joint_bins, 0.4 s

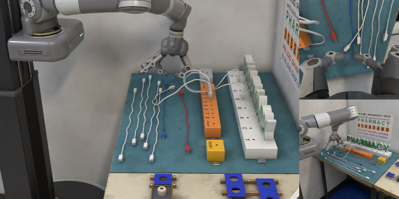R joints 22 80 69 106 126 -81 102, 489 247 864, -12 0 -99, -99 1 12, 22, tips 0 -23 158, 30 122 159, 0 21 160, -30 125 157. Torso joints 843. Base. Camera 768 -1593 1660, -18 88 -44, 98 18 -3

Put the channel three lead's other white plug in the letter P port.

125 137 121 124 117 133 127 36 128 128 128 128 128 128 128 128 128 128 128 128 129 128 128 128
